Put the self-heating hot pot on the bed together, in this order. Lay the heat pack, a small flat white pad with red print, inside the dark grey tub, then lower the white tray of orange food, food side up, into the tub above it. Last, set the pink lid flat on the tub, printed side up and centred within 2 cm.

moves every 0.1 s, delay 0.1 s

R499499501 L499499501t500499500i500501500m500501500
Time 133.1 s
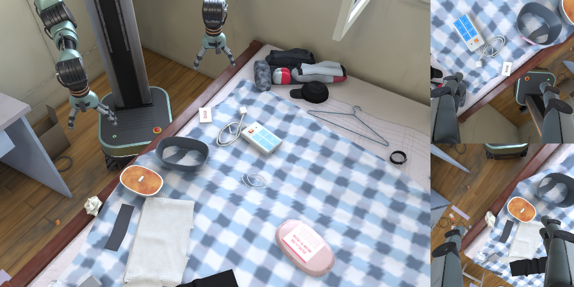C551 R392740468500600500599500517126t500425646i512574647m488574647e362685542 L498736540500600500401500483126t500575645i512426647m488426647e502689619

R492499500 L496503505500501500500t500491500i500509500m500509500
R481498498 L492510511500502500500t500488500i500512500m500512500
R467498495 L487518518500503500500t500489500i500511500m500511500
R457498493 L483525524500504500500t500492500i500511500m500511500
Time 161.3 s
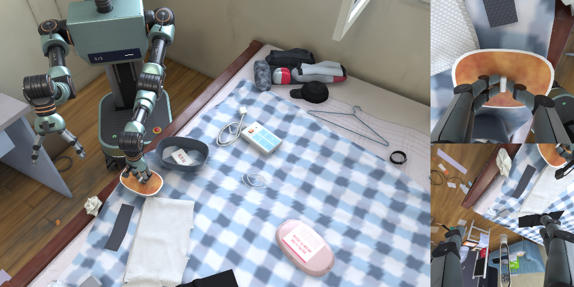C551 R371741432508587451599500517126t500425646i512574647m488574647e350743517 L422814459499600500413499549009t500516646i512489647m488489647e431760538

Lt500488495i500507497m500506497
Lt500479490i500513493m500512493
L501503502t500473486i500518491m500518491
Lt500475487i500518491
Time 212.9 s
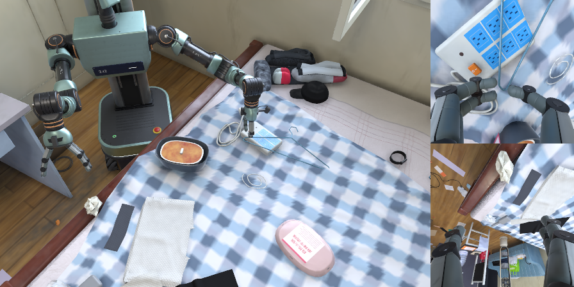C551 R371757432508587451599500517126t500425646i512574647m488574647e350760517 L535808513499598479506480402015t500517630i512484631m488485631e512787592

R499481500e500480500 L499480501e499481498
R499479501e500479500 L499478501e499480498
R499479501e500480500 L499478501e499480498
R499480501e500480500 L500480501e499481498
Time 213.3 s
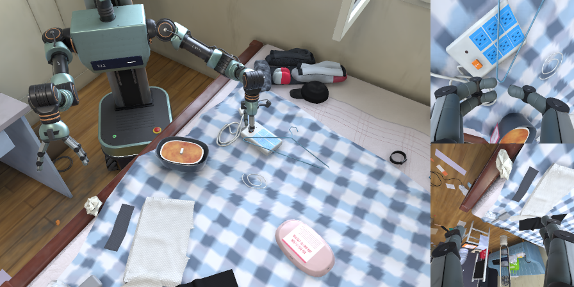C551 R371748432508587451599500517126t500425646i512574647m488574647e350751517 L535800513498598480506480402015t500517630i512484631m488485631e513779592

R499481501e500481500 L500481500e498482498
R499486501e500486501 L499486501e498484500
Le498490500
hold
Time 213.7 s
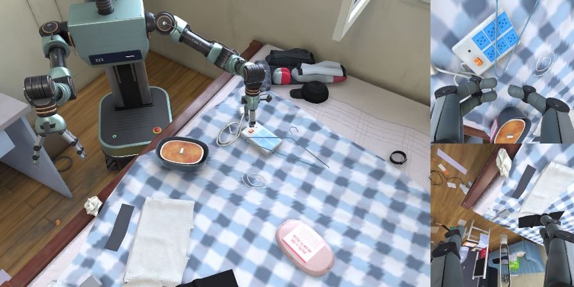C551 R371741432508587451599500517126t500425646i512574647m488574647e350744517 L535792513499598479506480402015t500517630i512484631m488485631e512771592

hold
hold
hold
Lm500499500
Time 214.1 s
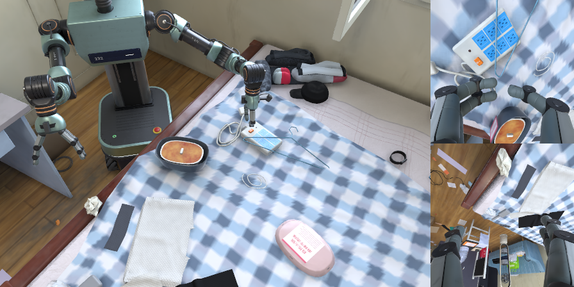C551 R371741432508587451599500517126t500425646i512574647m488574647e350744517 L535792513498598480506480402015t500517630i512484631m488485631e512770593

Lt500507507i500492507m500492507
Lt500526517i500473516m500473516
Lt500545516i500457516m500457516
Lt500545507i500453507m500453507
Lt500529500m500468500
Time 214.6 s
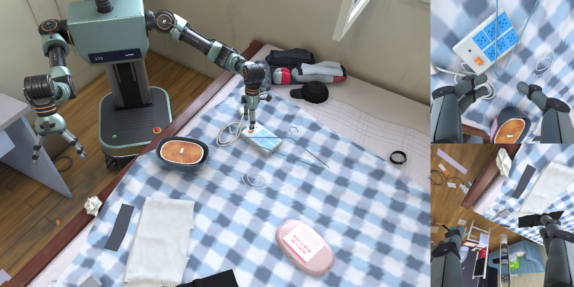C551 R371741432508587451599500517126t500425646i512574647m488574647e350743517 L535792513499598480506480402066t500542646i512459647m488459647e512770592

Lt500516498i500483498m500483498
hold
Lt500504499
L499499500500500499500t500495500i500505500m500505500
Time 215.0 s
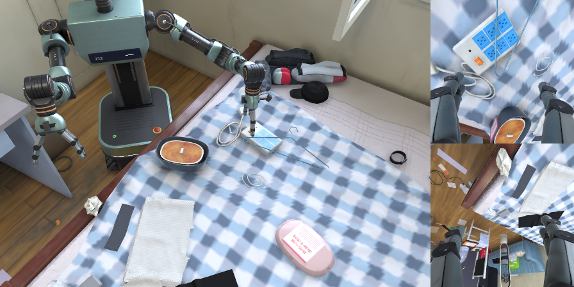C551 R371741432508587451599500517126t500425646i512574647m488574647e350743517 L535792513499598480506480402126t500574646i512426647m488426647e512770592

L499500500501502493500t500488500i500512500m500512500
L499502499501504488500
L498504499502505484500t500491499i500510499m500510499
L498505499502506482500t500494499i500510499m500510499
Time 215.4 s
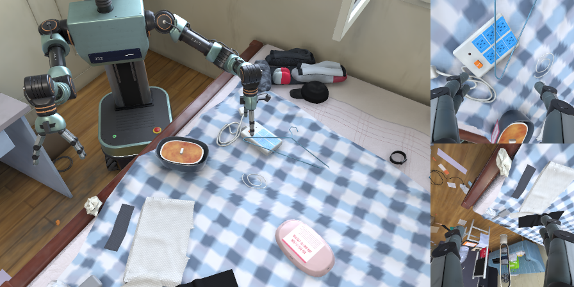C551 R371741432508587451599500517126t500425646i512574647m488574647e350743517 L536793513507598480502480402110t500564646i512436647m488437647e511772592

L498504498503506481500t500495500i500511500m500511500
L499504498503506481500t500494500i500512500m500511500
L498505498504505482500t500493500i500512500m500512500
L499505499504505482500t500492500i500512500m500512500
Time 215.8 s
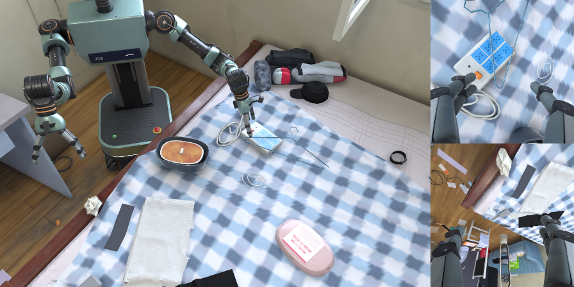C551 R371741432508587451599500517126t500425646i512574647m488574647e350743517 L536795512530594482489485402091t500557646i512449647m488449647e507778591

L498505498505505481500t500492500i500511500m500511500
L499505498505505482500t500492500i500505500m500505500
L499506498505505482500t500492500i500504500m500504500
L499506499506504482500t500491500
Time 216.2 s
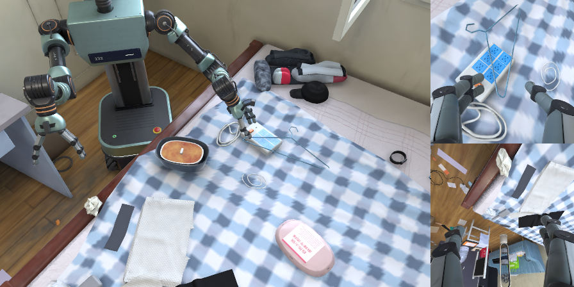C551 R371741432508587451599500517126t500425646i512574647m488574647e350743517 L536798511552584484479495402068t500547646i512462647m488462647e499787589

L499507498506504481500t500499500i500504500m500504500
L500508498506504481500t500491499i500510499m500510499
L500510498506504481500t500497500i500502500m500502500
L501511499507503483500t500488498i500505499m500506499
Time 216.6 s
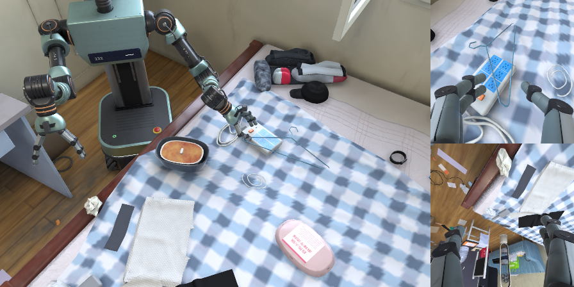C551 R371741432508587451599500517126t500425646i512574647m488574647e350743517 L537801510571569487473509404057t500540646i512466647m488466647e487797588

L502516499506502485500t500501500i500495500m500495500
L503518499504502488500t500502500
L504517499502501493500
L503512500
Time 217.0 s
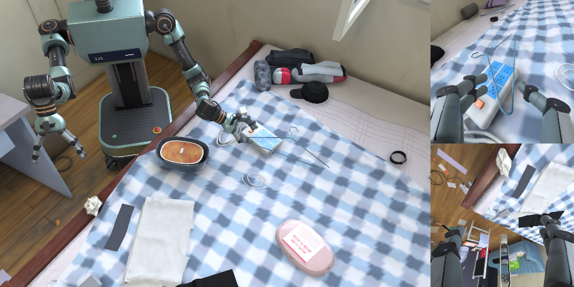C551 R371741432508587451599500517126t500425646i512574647m488574647e350743517 L538807509584553489473523406052t500536645i512466646m488466646e478803590

L502506500
hold
L500499501
hold
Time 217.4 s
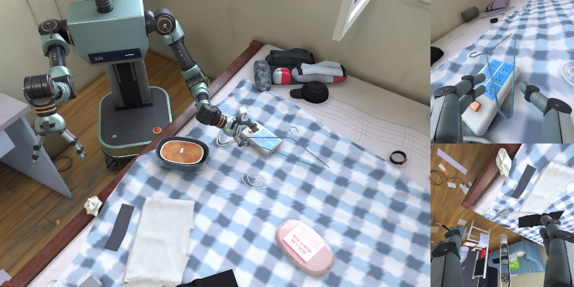C551 R371741432508587451599500517126t500425646i512574647m488574647e350743517 L539811509585551489473524407056t500537645i512464646m488464646e477804590

hold
L499499500
L499504501
L499509501
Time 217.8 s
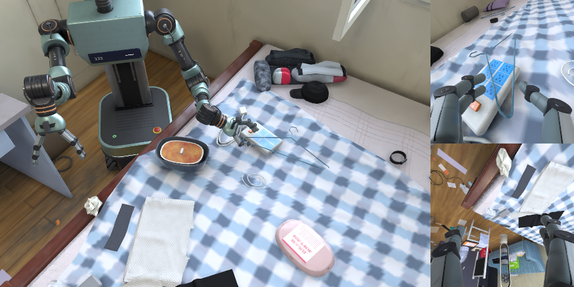C551 R371741432508587451599500517126t500425646i512574647m488574647e350743517 L539811509585551489473524407056t500537645i512464646m488464646e477804590

L499511501
L499509501
L500505501
hold
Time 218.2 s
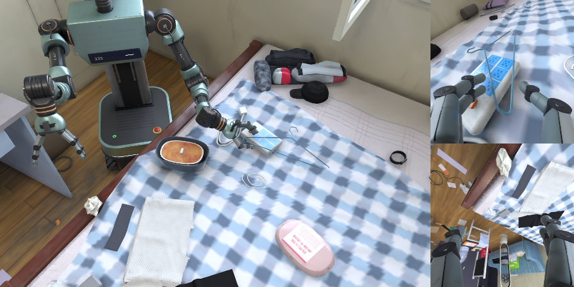C551 R371741432508587451599500517126t500425646i512574647m488574647e350743517 L539816509585552489473524407056t500537645i512464646m488464646e476805591

hold
hold
L499500500
L499501500500500499500
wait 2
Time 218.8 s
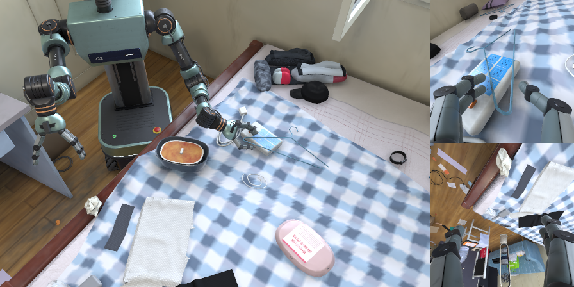C551 R371741432508587451599500517126t500425646i512574647m488574647e350743517 L539816509585551489474524407056t500537645i512464646m488464646e475805591

hold
Lt500492500i500508500m500508500
Lt500488500i500512500m500512500
Lt500488500i500512500m500512500
Lt500498500i500501500m500501500
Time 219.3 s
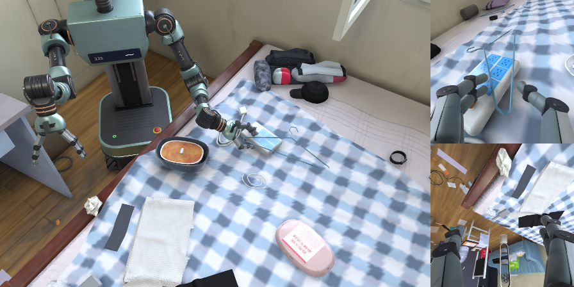C551 R371741432508587451599500517126t500425646i512574647m488574647e350743517 L539816509585551489474524407043t500531645i512470646m488470646e475805592

Lt500492498i500506499m500506499
Lt500485495i500511497m500512497
Lt500490497i500508498m500508498
Lt500494499i500505499m500506499
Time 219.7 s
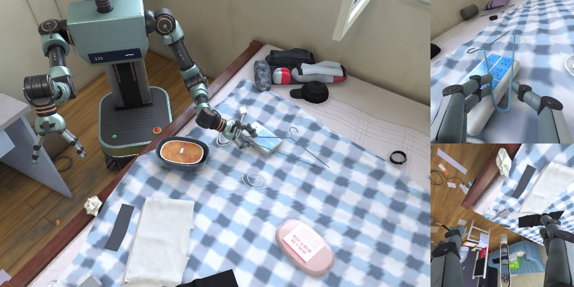C551 R371741432508587451599500517126t500425646i512574647m488574647e350743517 L539817509585551489474524407024t500520643i512479645m488479646e475805592

Lt500499501i500502500
Lt500505503i500497502m500497502
Lt500502501i500499501m500500501
Lt500503501i500498501m500498501
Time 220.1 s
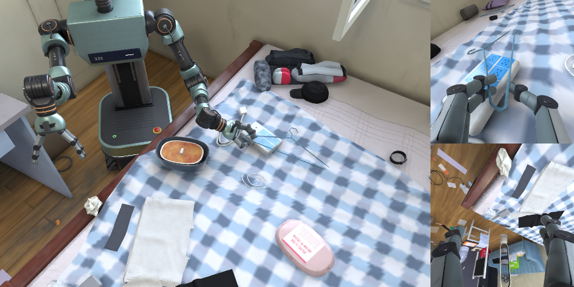C551 R371741432508587451599500517126t500425646i512574647m488574647e350743517 L539817509585551489474524407017t500517644i512482645m488482645e475805592

Lt500509501i500493501m500493501
Lt500517502i500485501m500485501
Lt500518501i500484501m500483501
Lm500488500
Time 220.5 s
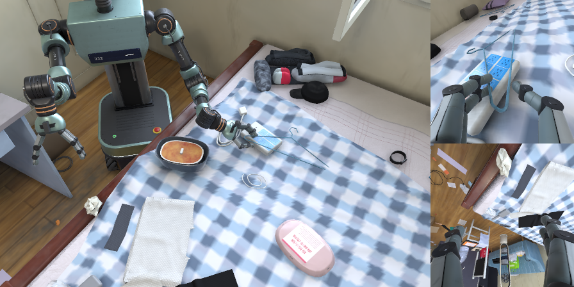C551 R371741432508587451599500517126t500425646i512574647m488574647e350743517 L539816509585551489474524407039t500529646i512473646m488473647e475805592

hold
hold
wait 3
L501498502500500501500t500495500i500505500m500505500
L503497503499500503500
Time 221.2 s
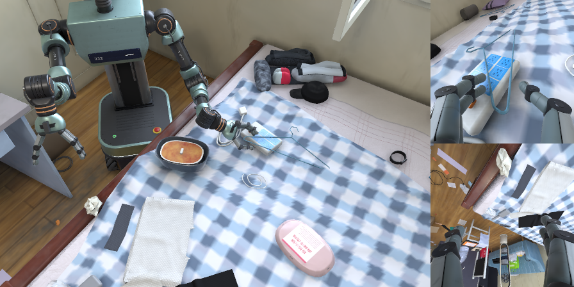C551 R371741432508587451599500517126t500425646i512574647m488574647e350743517 L539816509585551489474524407056t500537645i512465647m488464647e475805592

L504497503499500503500t500499500i500501500m500501500
L504497502499500503500t500494499i500505499m500504499
Lt500499500i500501500m500501500
Lt500495499i500505499m500504499
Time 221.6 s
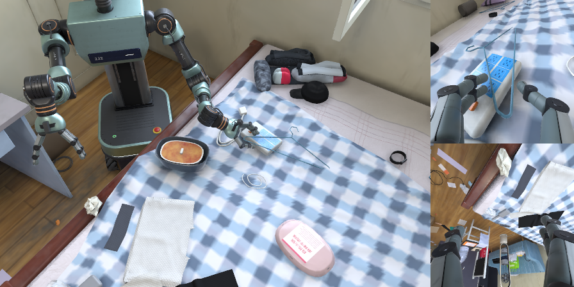C551 R371741432508587451599500517126t500425646i512574647m488574647e350743517 L540816510583554488473522406048t500533645i512469647m488468646e478804592

L499499501t500501500i500499500m500500501
hold
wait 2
Lt500497500i500504500m500505499
Lt500496500m500506499
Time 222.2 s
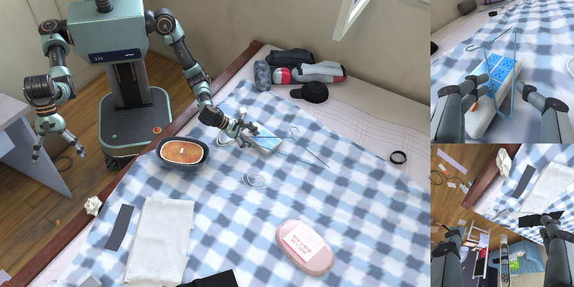C551 R371741432508587451599500517126t500425646i512574647m488574647e350743517 L540816510583555488472522406045t500532645i512470646m488469647e479804593

Li500504500
Lt500496500i500504500m500505500
Lt500496500i500504500
Lt500500501i500499500m500500501
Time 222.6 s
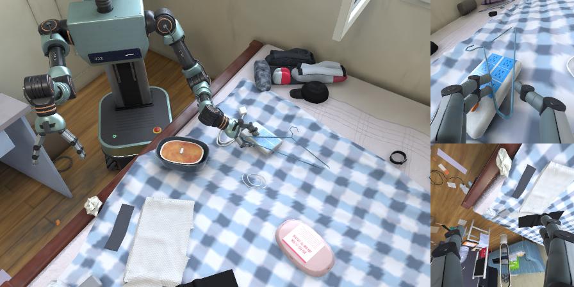C551 R371741432508587451599500517126t500425646i512574647m488574647e350743517 L540816510583555488472522406036t500528645i512475646m488475647e478804593

Lt500497499i500501499m500502499
Lt500494498i500503499m500506498
Li500504499
Lt500494499i500504500m500507499
Lt500494499i500503500
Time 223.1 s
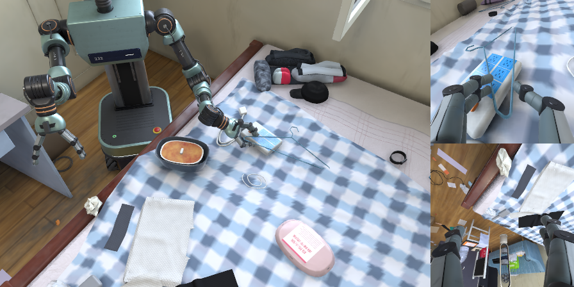C551 R371741432508587451599500517126t500425646i512574647m488574647e350743517 L540816510583555488472522406032t500526645i512478645m488475646e478804593

Lm500508498
Lt500494499i500502500m500509498
Lt500492498i500503499m500511497
Lt500490497i500504499m500512497
Lt500490497i500504499m500513497
Lt500490497
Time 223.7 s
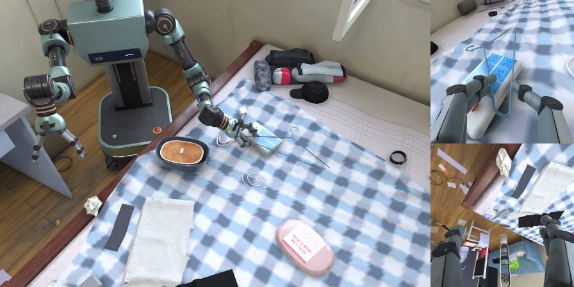C551 R371741432508587451599500517126t500425646i512574647m488574647e350743517 L540816510583555488472522406028t500524645i512483645m488474647e478804593

Lt500492498i500501500m500512497
Lt500497499i500497501m500508498
Lt500498500i500495502m500507499
Lt500498500m500508498
hold
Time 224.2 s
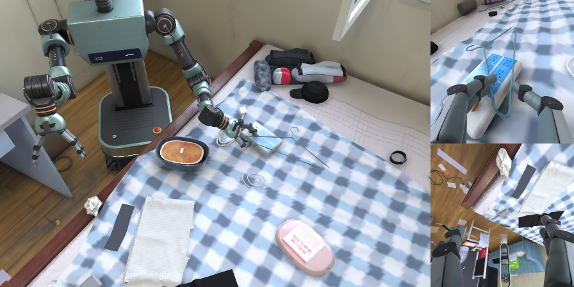C551 R371741432508587451599500517126t500425646i512574647m488574647e350743517 L540816510583555488472522406029t500525645i512482645m488474647e478804593

L500498501i500499500m500507498
L500494500m500506499
L500490500
L503490497500502501500
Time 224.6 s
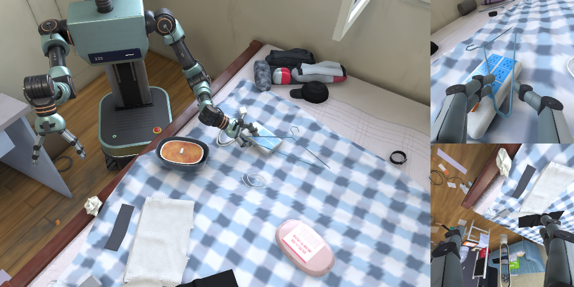C551 R371741432508587451599500517126t500425646i512574647m488574647e350743517 L541815510583555488472522406031t500526646i512480646m488475647e479804592

L506492494500505501500
L507494492500506501500
L507496491500506500500
L506497492500506500500
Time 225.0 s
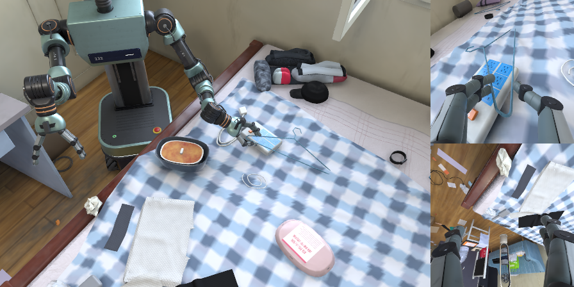C551 R371741432508587451599500517126t500425646i512574647m488574647e350743517 L543813507582556484467522408031t500526646i512480646m488475647e482802592

L505498494500505500500
L504498497500503500500
hold
hold
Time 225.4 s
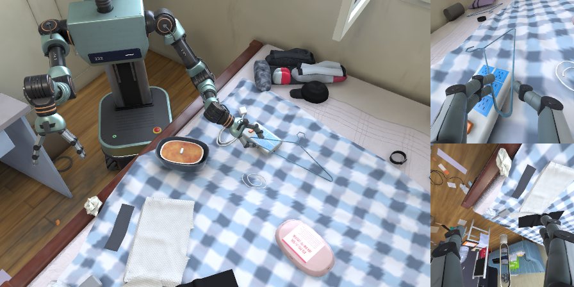C551 R371741432508587451599500517126t500425646i512574647m488574647e350743517 L545812504580556479461522410031t500526646i512480646m488475647e484800592

hold
Lt500493498i500502499m500508498
Lt500492498m500509498
Li500503499
hold
Lm500510497
hold
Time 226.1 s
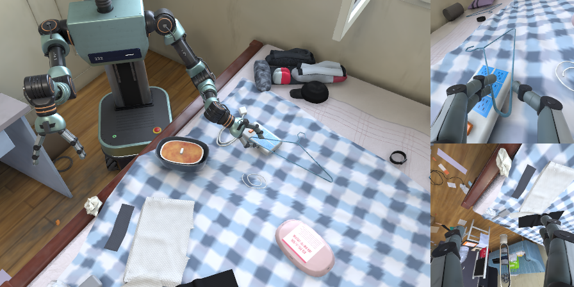C551 R371741432508587451599500517126t500425646i512574647m488574647e350743517 L545812504580556479461522410024t500522645i512483645m488478646e484800592

Lt500495499i500502500m500504499
Lt500503502i500497502m500496502
Lt500504502
hold
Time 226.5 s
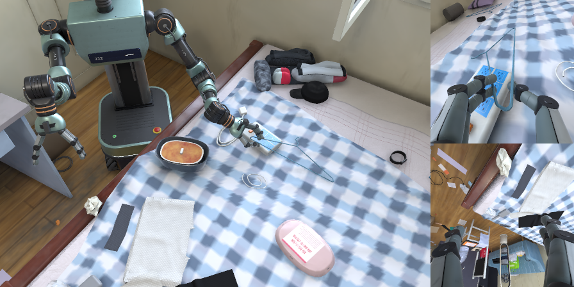C551 R371741432508587451599500517126t500425646i512574647m488574647e350743517 L545812504580556479461522410019t500519645i512482646m488482646e484800592

L500498502500501500500t500499500i500501500m500499500
L502498505500502500500t500495499i500504499m500503499
L504499508500503500500t500496500i500504500m500503500
L506499510500503500500t500498500i500502500m500501500
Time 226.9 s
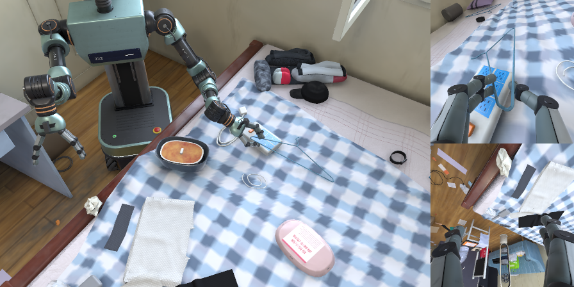C551 R371741432508587451599500517126t500425646i512574647m488574647e350743517 L546812505580556477459522411019t500518645i512483646m488481646e485800594

L507499511500504500500t500496498i500504499m500503499
L507500512500505500500t500499500i500501500m500500501
L507500512500505500500t500497499i500502499m500502500
L507500512500504500500t500495499i500503499m500503499
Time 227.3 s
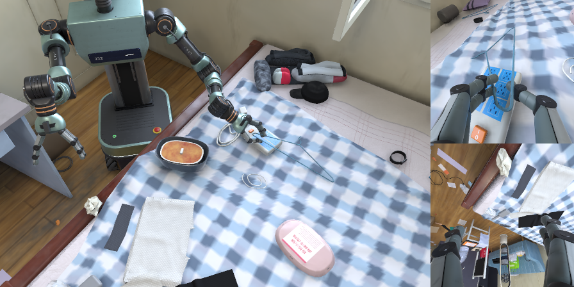C551 R371741432508587451599500517126t500425646i512574647m488574647e350743517 L549813510578556472454522414014t500515645i512485646m488483646e492798601

L506500510500504500500t500501501i500499501m500501500
L505501509500503500500i500498501
L504500506500502500500
L501499503
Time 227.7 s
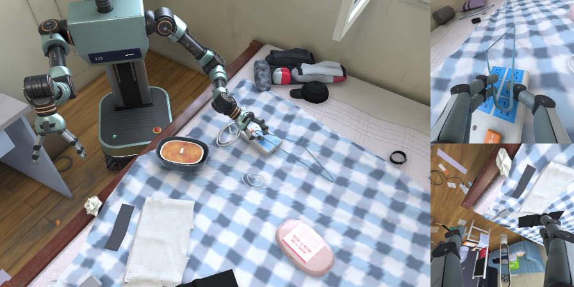C551 R371741432508587451599500517126t500425646i512574647m488574647e350743517 L551813513577556469450522416013t500515645i512485646m488484646e498793609

Lt500501500
hold
hold
L500501502
L501503503500501500500
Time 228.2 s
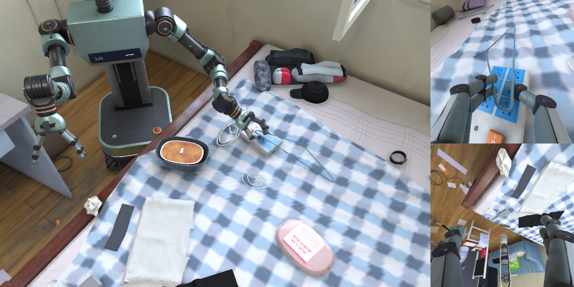C551 R371741432508587451599500517126t500425646i512574647m488574647e350743517 L551814514577556468449522417015t500517645i512485647m488484646e499793610

L502504503
L501504503500501500500
hold
L500500501
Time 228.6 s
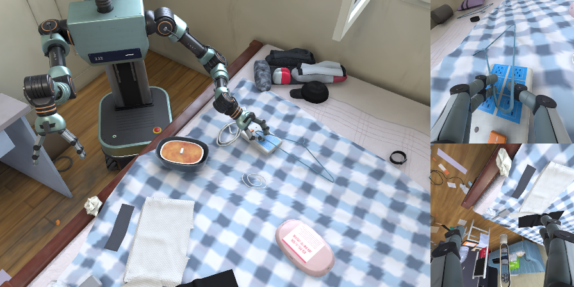C551 R371741432508587451599500517126t500425646i512574647m488574647e350743517 L552816515576556468448522417015t500517645i512485647m488484646e499792612

hold
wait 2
Lt500509500i500491500m500492500
Lt500517500i500483500m500484500
Li500485500
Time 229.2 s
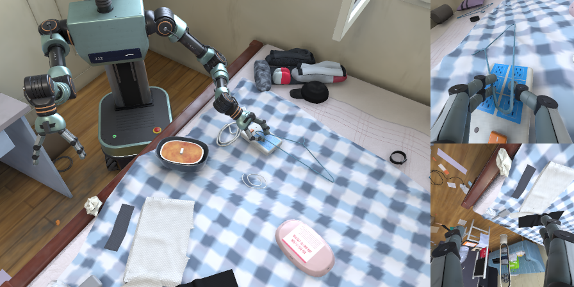C551 R371741432508587451599500517126t500425646i512574647m488574647e350743517 L552816515576556467448522417024t500521646i512480647m488480646e499792612

hold
hold
Lt500503500
Lt500503500
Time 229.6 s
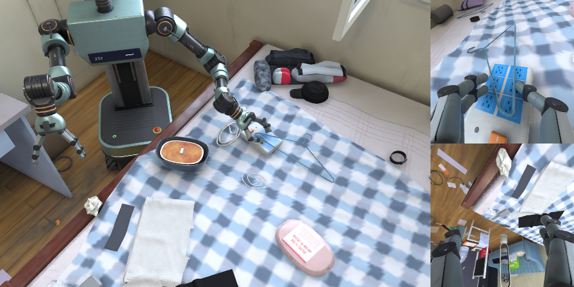C551 R371741432508587451599500517126t500425646i512574647m488574647e350743517 L552816515576556467448522417046t500532645i512468647m488468646e499792612

hold
Lt500503501
hold
Lt500503501
